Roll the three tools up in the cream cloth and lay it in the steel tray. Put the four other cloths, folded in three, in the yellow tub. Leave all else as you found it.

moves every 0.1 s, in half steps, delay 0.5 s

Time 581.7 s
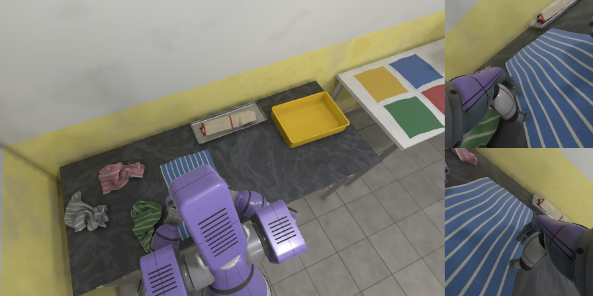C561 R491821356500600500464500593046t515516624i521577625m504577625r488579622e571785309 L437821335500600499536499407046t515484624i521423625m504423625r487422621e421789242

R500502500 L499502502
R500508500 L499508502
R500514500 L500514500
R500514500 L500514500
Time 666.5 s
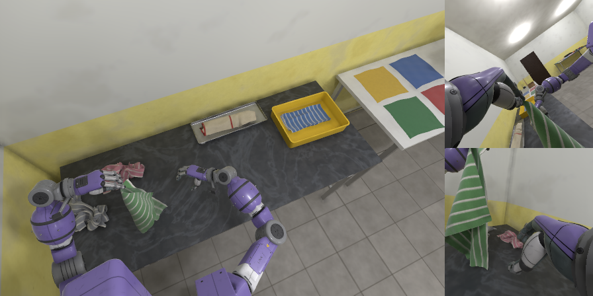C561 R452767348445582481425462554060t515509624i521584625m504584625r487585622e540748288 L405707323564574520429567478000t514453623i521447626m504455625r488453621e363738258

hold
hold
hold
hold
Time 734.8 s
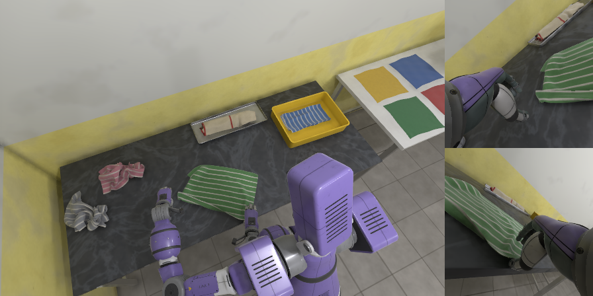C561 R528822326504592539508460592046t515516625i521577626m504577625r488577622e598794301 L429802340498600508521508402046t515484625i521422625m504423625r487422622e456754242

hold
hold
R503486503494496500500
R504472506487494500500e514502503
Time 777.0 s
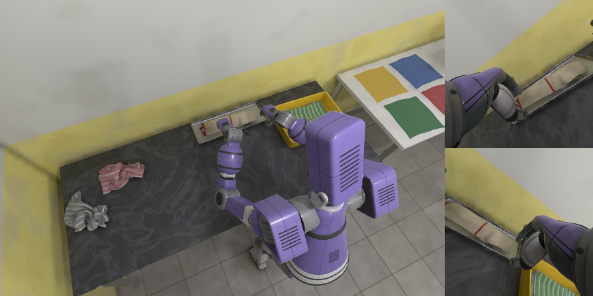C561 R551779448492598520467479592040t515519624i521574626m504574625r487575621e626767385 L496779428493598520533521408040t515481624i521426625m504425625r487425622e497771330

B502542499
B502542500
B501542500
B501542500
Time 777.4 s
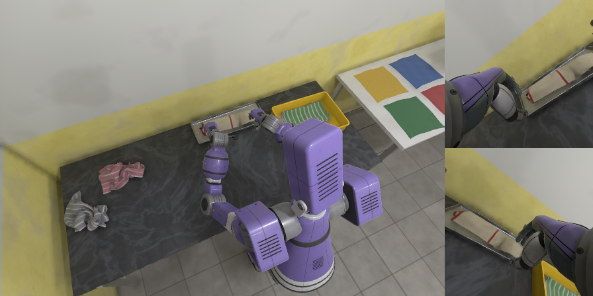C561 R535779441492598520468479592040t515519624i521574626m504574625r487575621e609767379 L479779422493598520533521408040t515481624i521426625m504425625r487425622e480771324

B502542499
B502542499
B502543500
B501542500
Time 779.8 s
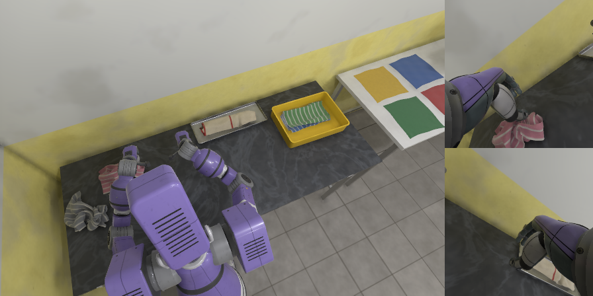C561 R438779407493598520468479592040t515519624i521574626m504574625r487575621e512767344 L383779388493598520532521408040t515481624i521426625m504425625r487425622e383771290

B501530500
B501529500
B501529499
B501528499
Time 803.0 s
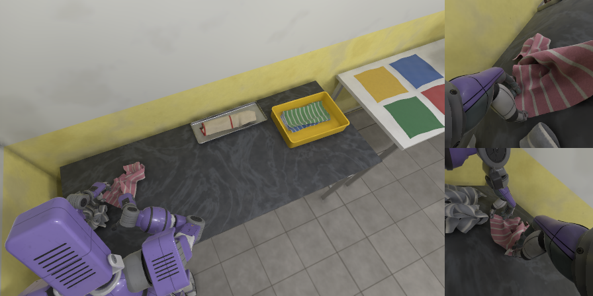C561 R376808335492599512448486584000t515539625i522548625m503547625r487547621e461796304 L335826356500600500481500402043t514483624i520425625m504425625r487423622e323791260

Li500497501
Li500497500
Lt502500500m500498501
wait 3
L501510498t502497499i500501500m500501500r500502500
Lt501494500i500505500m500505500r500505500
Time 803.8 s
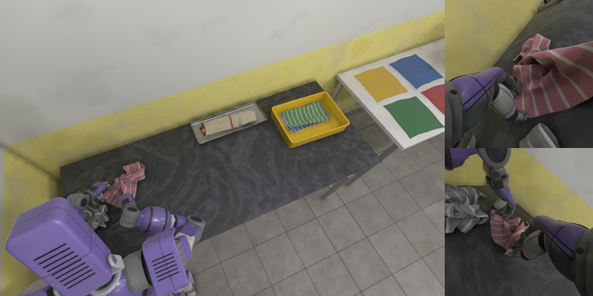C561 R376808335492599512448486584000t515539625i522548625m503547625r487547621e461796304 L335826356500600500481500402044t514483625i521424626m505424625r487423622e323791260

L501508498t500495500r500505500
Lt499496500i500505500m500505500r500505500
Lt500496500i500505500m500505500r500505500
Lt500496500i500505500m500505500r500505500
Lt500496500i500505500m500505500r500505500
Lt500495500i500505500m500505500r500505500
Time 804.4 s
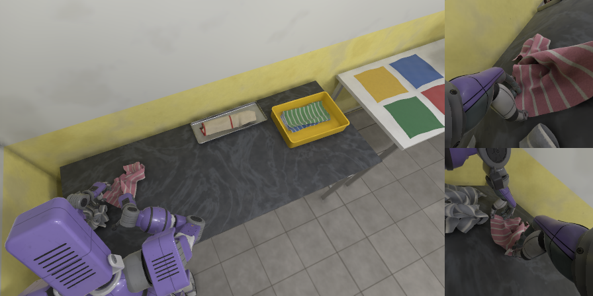C561 R376808335492599512448486584000t515539625i522548625m503547625r487547621e461796304 L335826356500600500481500402039t515480624i521426625m504427625r487427622e323791260

L501506498t500495500i500505500m500505500r500505500
Lt500495500i500505500m500505500r500505500
Lt500495500i500505500m500505500r500505500
L498508499t500495500i500505500m500505500r500505500
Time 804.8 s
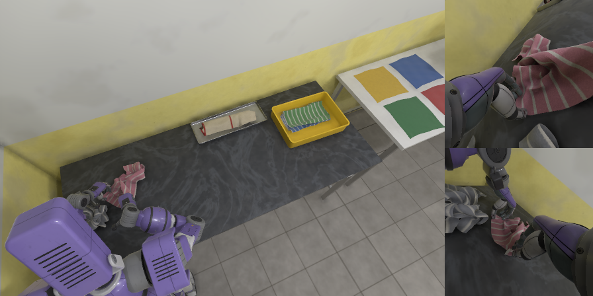C561 R376808335492599512448486584000t515539625i522548625m503547625r487547621e461796304 L335826356500600500481500402029t515476624i521431625m504433625r487433622e323791260

Lt501494500i500505500m500505500r500505500
Lt501494500i500505500m500505500r500506500
Lt501494500i500505500m500505500r500506500
L501506498t500493500i500505500m500505500r500506500
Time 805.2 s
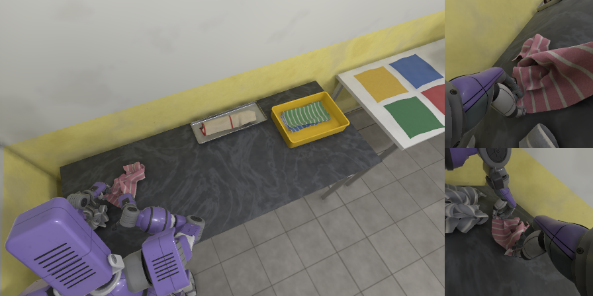C561 R376808335492599512448486584000t515539625i522548625m503547625r487547621e461796304 L335826356500600500481500402018t514471625i521437625m504439625r487439622e323791260

Lt500493499i500506500m500505500r500506500
Lt500493499i500506499m500506499
Lt500496498i500507498m500506499
Lt501487496m500503498
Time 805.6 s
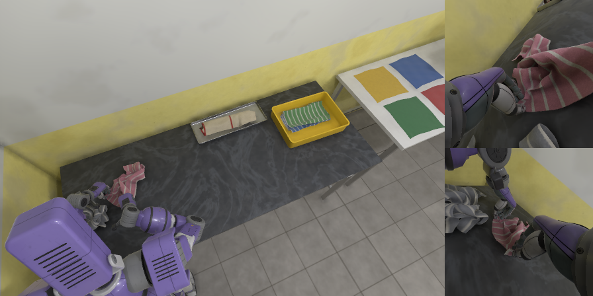C561 R376808335492599512448486584000t515539625i522548625m503547625r487547621e461796304 L335826356500600500481500402007t515466625i521443626m504445625r487446622e323790260

Lt502477492i499510496m500505497
Lt503468487i498514493m500508495
Li498515493
L498508499t503469487m501508496
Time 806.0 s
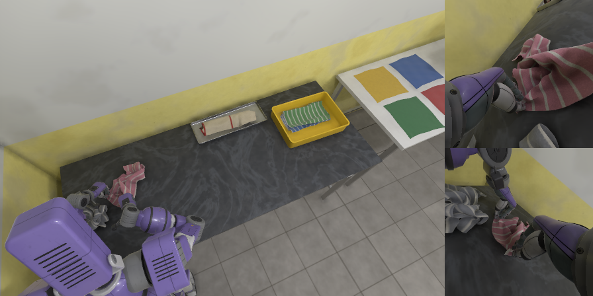C561 R376808335492599512448486584000t515539625i522548625m503547625r487547621e461796304 L335826356500600500481500402001t515465626i521449626m504449626r487453622e323790260

L498508499
hold
hold
hold
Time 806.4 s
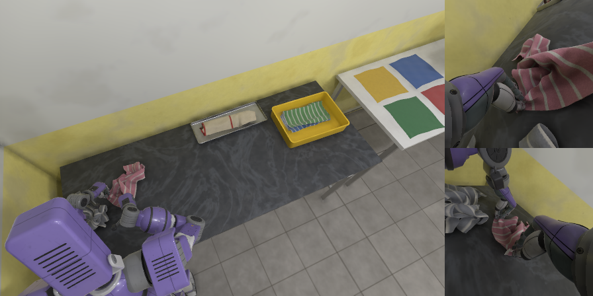C561 R376808335492599512448486584000t515539625i522548625m503547625r487547621e461796304 L335826355500600500481499402000t514463625i520449626m503449625r487453622e323791260

hold
hold
hold
hold
L498506499
hold
hold
L498508499
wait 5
R502492511502500501500 L497492501502496501500t504471487
R506480524502502501500 L495474502504494499500t504472488i501516493
R512466538504504501500e503484529 L489450507507490498500i501515494
R513456547504504501500 L488432509509488499500t504473489
R513450552504504501500 L488424510509486499500
R513446553504504501500 L486420510509484499500
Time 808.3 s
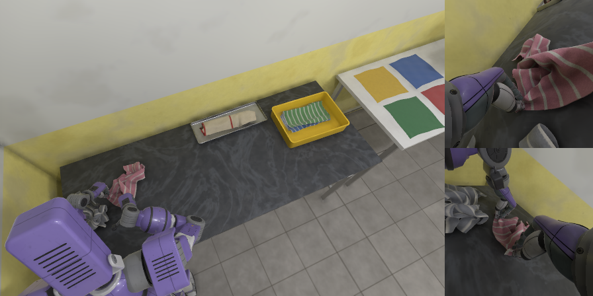C561 R376807336492599512448486584000t515539625i522548625m503547625r487547621e461795304 L335826356499600500482500402000t514462625i519448626m503448626r487453622e323791260

R510440557506504502500 L487416512511484500500
R508438556508504503500 L487416512513486500500
R506438553509506505500 L487418512513486500500
R505436553511506506500 L486420514515486501500
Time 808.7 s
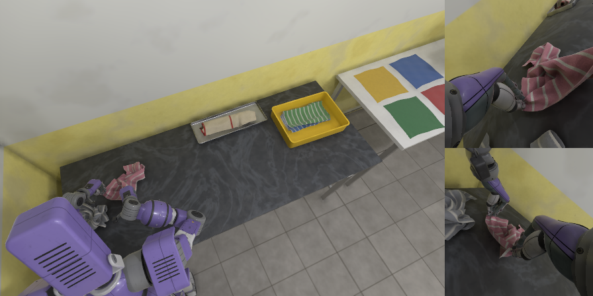C561 R379799345492599515450483585000t515539625i522548625m503547625r487547621e461792311 L333813358500600506490506401000t516461625i524448626m503451625r487453622e321789261

R503434552511504506500e492468533 L488418517515486501500t501475490
R503434552511504506500e492466535 L488420515514486503500i496515494
R503432552511504506500e489466532 L488418515514486503500
R501430549511504504500e485466531 L488420515514486503500
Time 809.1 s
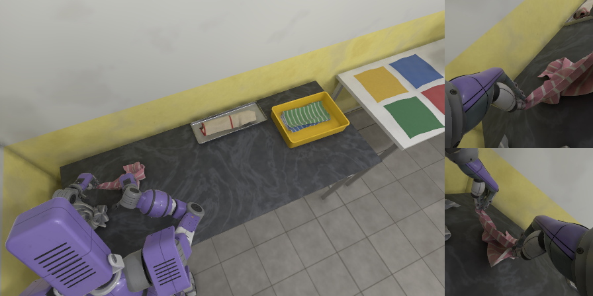C561 R380786357490597520454478586000t515539625i522548625m503547625r487547621e459786318 L330795360499599515501515401000t517461625i524448626m503451625r487453622e320786265

R498426546511504504500e483464530 L486420514512486502500t501474489m501506497
R497428544511504506500e481464529 L488420515512486502500
R497428539511504506500 L492418512514488503500
R495428537511504506500 L492418510514488503500
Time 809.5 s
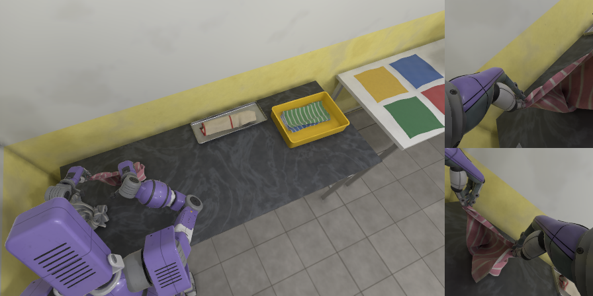C561 R381771369487595527457470585000t515539625i522548625m503547625r487547621e457780325 L327777364496597525511526404000t516461625i524448626m503451625r487453622e319782271

R494422534513504507500 L490414509516490504500
R495422532513504505500 L492416510513492505500
R496422530513504505500 L493416508513492505500
R496422530513502505500 L494416506513492505500
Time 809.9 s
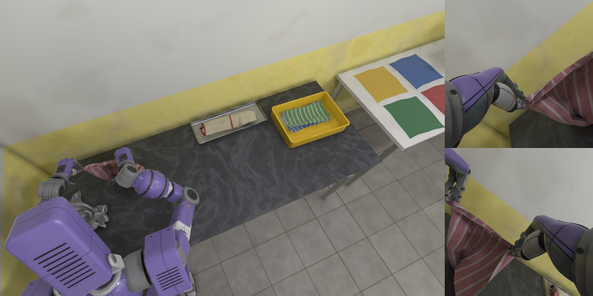C561 R381756378484592535461462584000t516539625i522548625m503547625r487547621e453772331 L325760368492594534520535408000t516461625i524448626m504451625r487453622e319776278

R496422528511502504500 L494418506513492505500
R497420527511502506500 L492416506513492507500
R498420525513502507500 L492416506513494507500
R498420525513504505500e488448517 L494416506513494505500
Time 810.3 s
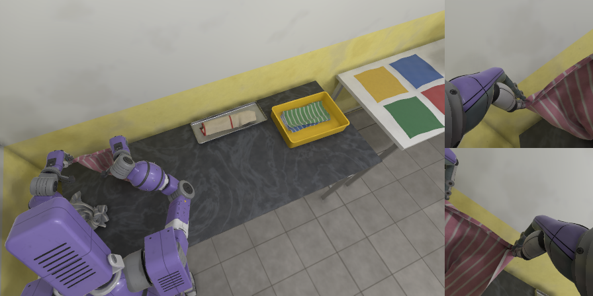C561 R379739385481588543465453581000t516539625i522548625m503547625r487547621e447763337 L324741370487589543525545414000t516461625i524448626m504451625r487453622e319767285

R499426521511504504500 L492426504513492505500
R500438517509502503500 L493438502511494506500
R500452513508502503500 L496452501507496505500
R503466510506502502500 L496466501505496504500
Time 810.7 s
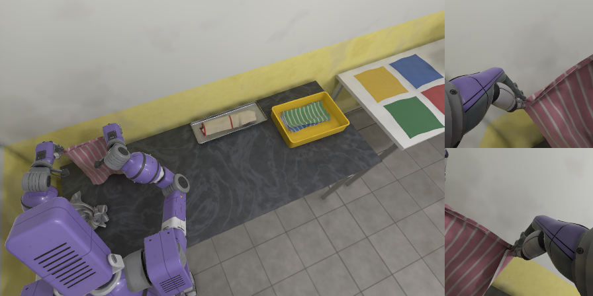C561 R377722391478584550467445577000t516539625i522548625m503547625r487547621e443753340 L323723372482584551528554420000t517461625i524448626m504451625r487453622e319758291

R504482506 L496484501
hold
hold
hold
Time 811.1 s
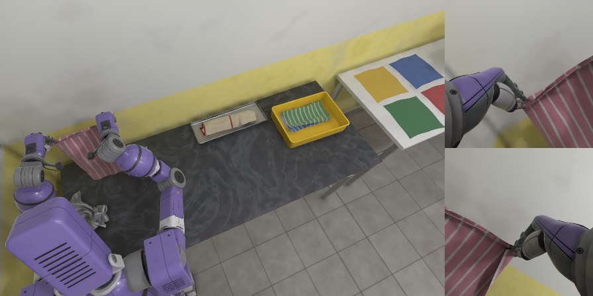C561 R376708394477579556469439573000t516539625i522548625m503547625r487547621e440744343 L322709373478580556529560426000t517461625i524447626m504451625r487453622e320749295

hold
hold
hold
hold
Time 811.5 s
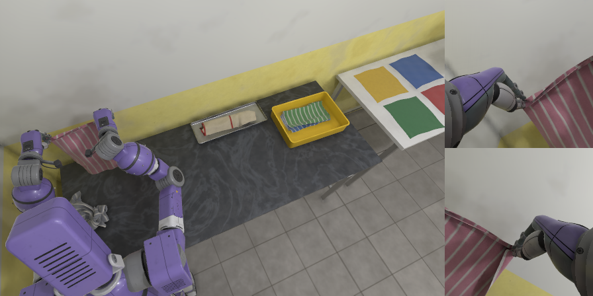C561 R376705395476579557470438573000t516539625i522548625m503547625r487547621e440743343 L322706373477579557530562427000t517461625i524447626m504451625r487453622e320748296

hold
hold
hold
hold
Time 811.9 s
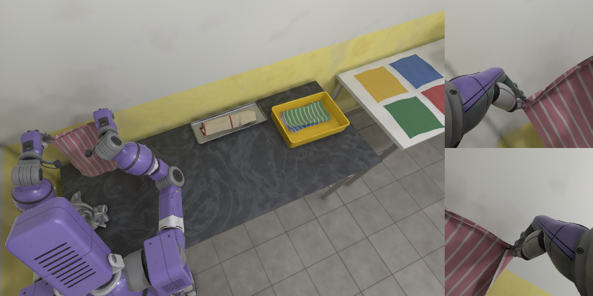C561 R376705395476579557470438572000t516539625i522548625m503547625r487547621e440743343 L322706373477579557530562427000t517461625i524447626m504451625r487453622e320748296

hold
hold
hold
hold
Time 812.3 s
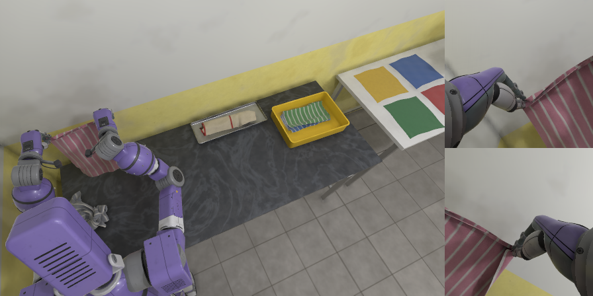C561 R376705395476579557470438572000t516539625i522548625m503547625r487547621e440743343 L322706373477579557530562427000t517461625i524447626m504451625r487453622e320748296

hold
hold
hold
hold
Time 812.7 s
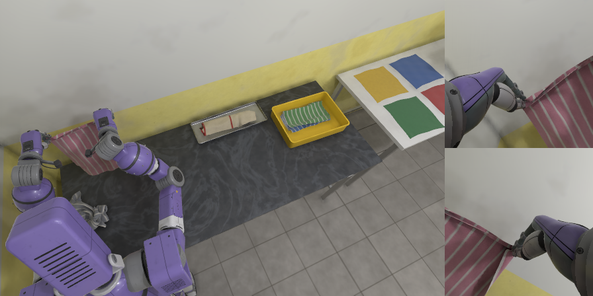C561 R376705395476579557470438572000t516539625i522548625m503547625r487547621e440743343 L322706373477579557530562427000t517461625i524447626m504451625r487453622e320748296

hold
hold
hold
hold
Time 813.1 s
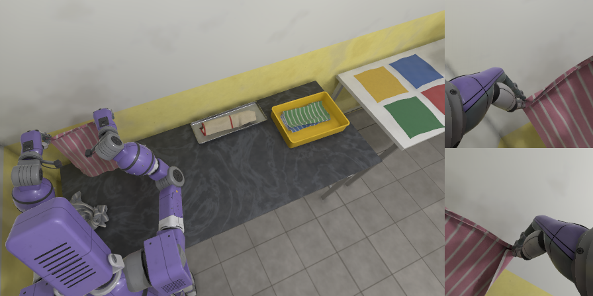C561 R376705395476579557470438572000t516539625i522548625m503547625r487547621e440743343 L322706373477579557530562427000t517461625i524447626m504451625r487453622e320748296

hold
hold
hold
hold
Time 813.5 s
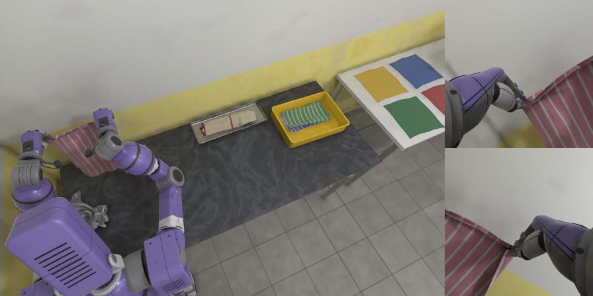C561 R376705395476579557470438572000t516539625i522548625m503547625r487547621e440743343 L322706373477579557530562427000t517460625i524447626m504451625r487453622e320748296

hold
hold
R505502504
hold
hold
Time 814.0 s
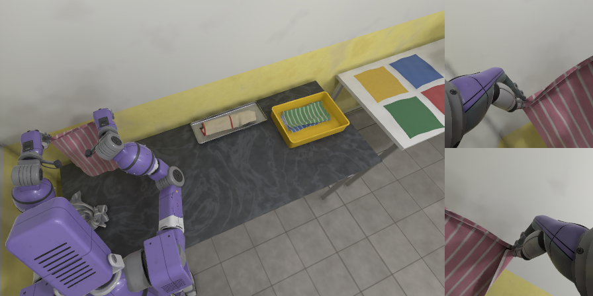C561 R376705395476579557470438572000t516539625i522548625m503547625r487547621e440743343 L322706373477579557530562427000t517460625i524447626m504451625r487453622e320748296

R505502504500498500500
R505502504500492500500
R505504504500486500500 L496502501
R505504504501482498500
R505504504500478500500 L497502501
R505504504500476500500 L497502501
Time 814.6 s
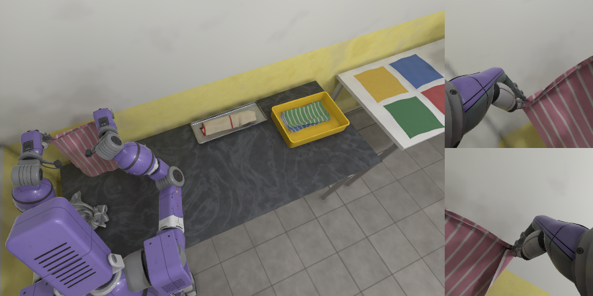C561 R376705395475579557469438572000t516539625i522548625m503547625r487547621e440743343 L322706373477579557530562427000t517460625i524447626m504451625r487453622e320748296

R505504504500474500500 L499502502
R505502504500474500500 L499502502
R503504503498476499500 L499502502
R503504503498480499500 L499502502
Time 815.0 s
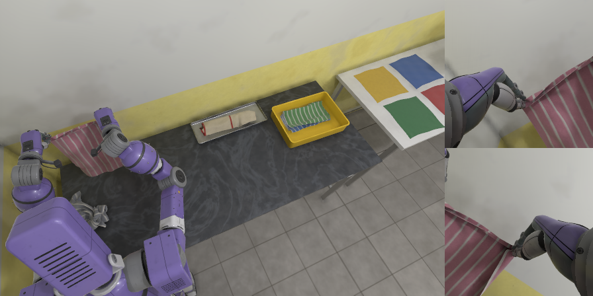C561 R376705395468578553459438567000t516539625i522548625m503547625r487547621e443744343 L322706373477579557530562427000t516460625i524447626m504451625r487453622e320748296

R502504501500484500500 Le493496495
R502502501500490500500
L500500500e489494494
R502502501500498500500
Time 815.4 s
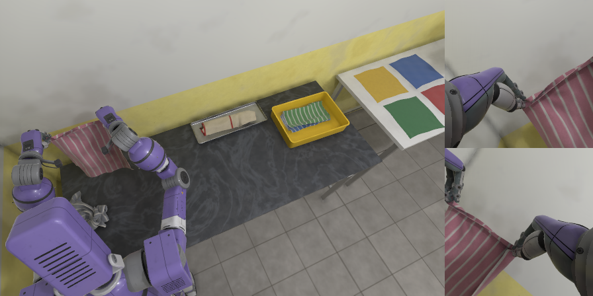C561 R376706395459579546448438559000t515539625i522548625m503547625r487547621e446745343 L322706373477579557530562427000t516460625i524447626m504451625r487453622e321748296

hold
hold
hold
hold
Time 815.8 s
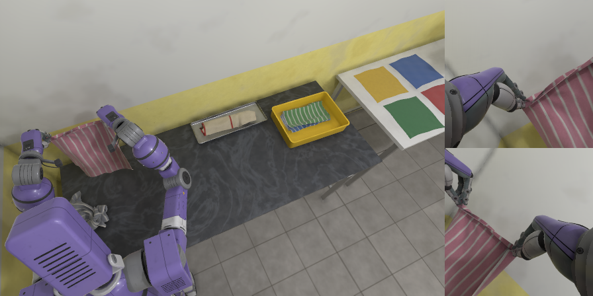C561 R376706395456579543443438554000t515539625i522548625m503547625r487547621e447745343 L323706374476579557530562427000t516460625i524447626m504451625r487453622e319747295

hold
hold
hold
hold
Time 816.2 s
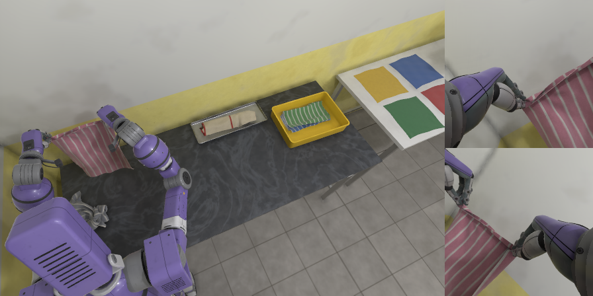C561 R376706395455579543443438554000t515539625i522548625m503547625r487547621e448745343 L323706374477579557530561427000t516460625i524447626m504451625r487453622e319747295

B500498500
B499495500
B498492500
R504500501 B498490500
B498489500
B497487500
B497485500
B497482500
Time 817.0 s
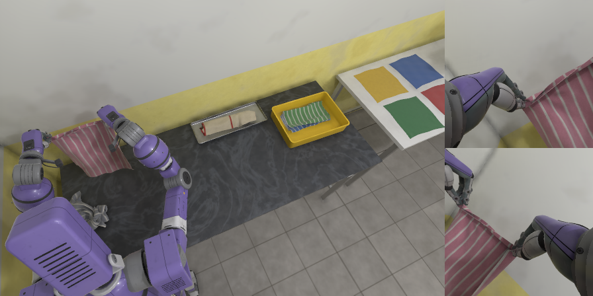C561 R377706395455579543443438554000t515539625i522548625m503547625r487547621e449745343 L323706374477579557530561427000t516460625i524447626m504451625r487453622e321747296

B496480500
B495478500
B495476500
B495474500
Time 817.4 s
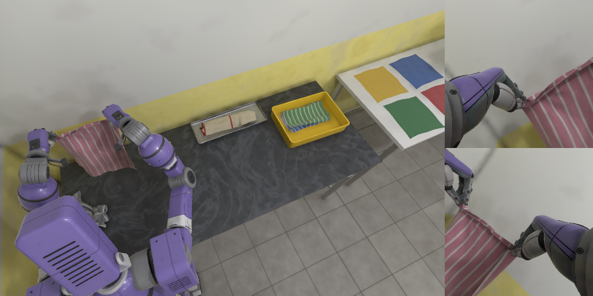C561 R382706396455579543443438554000t515539625i522548625m503547625r487547621e455745344 L329706375477579557530561427000t516460625i524447626m504451625r487453622e326747297

B494472500
B494471500
B494470500
B494468500
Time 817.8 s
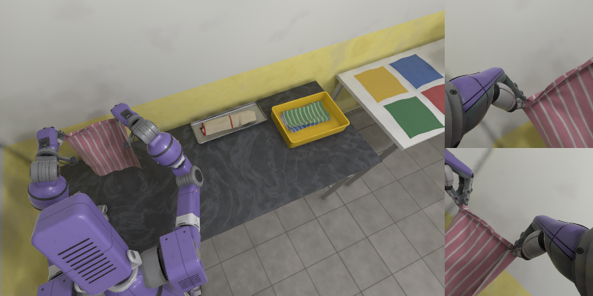C561 R391706398455579543443438554000t515539625i522548625m503547625r487547621e464745346 L338706376477579557530561427000t516460625i524447626m504451625r487453622e335747298

B493467500
B493465499
B493464499
B493462500
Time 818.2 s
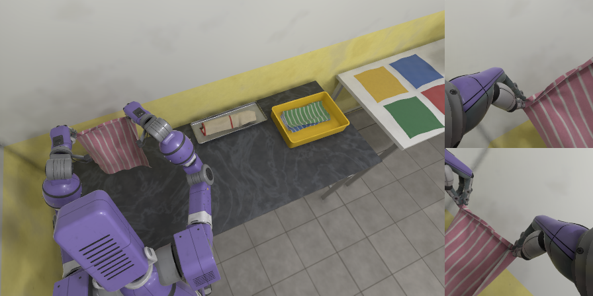C561 R403706400455579543443438554000t515539625i522548625m503547625r487547621e476745348 L350706378477579557530561427000t516460625i524447626m504451625r487453622e348747300

B492462500
B492462500
B492461500
B492461500
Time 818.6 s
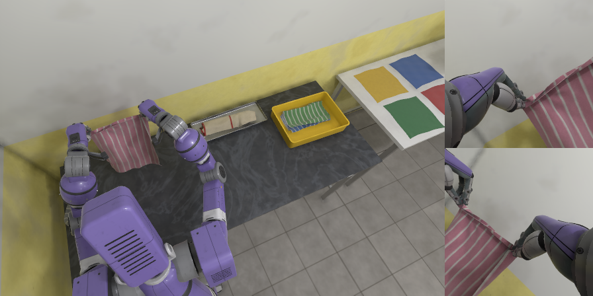C561 R418706403456579543443438554000t515539625i522548625m503547625r487547621e492745351 L364706381477579557530561427000t516460625i524447626m504451625r487453622e363747303

B492459500
B492458500
B492458500
B491459500
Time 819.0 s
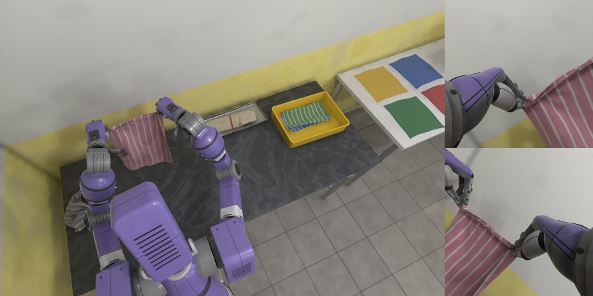C561 R434706406455579543443438554000t515539625i522548625m503547625r487547621e508745353 L381706384477579557529561427000t516460625i524447626m504451625r487453622e379747306

B491459500
B491459500
B492459500
B492460500
